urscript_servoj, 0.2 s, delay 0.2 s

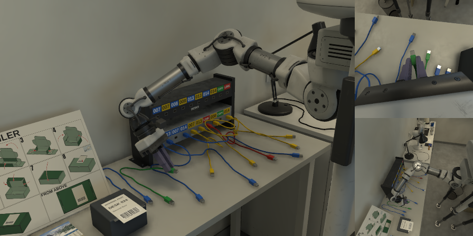R joints 9 104 -124 82 -47 88 33, 652 193 858, -52 -23 -82, -41 91 1, 13. Torso joints 664. Camera -182 848 1457, 71 -60 -38, -65 -76 -3
servoj([0.1530, 1.8174, -2.1664, 1.4313, -0.8257, 1.5311, 0.5684])
rq_move(225)
set_torso([0.664])

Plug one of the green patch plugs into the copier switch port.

servoj([0.0733, 1.8709, -2.1743, 1.3892, -1.0109, 1.6626, 0.1541])
rq_move(255)
set_torso([0.665])
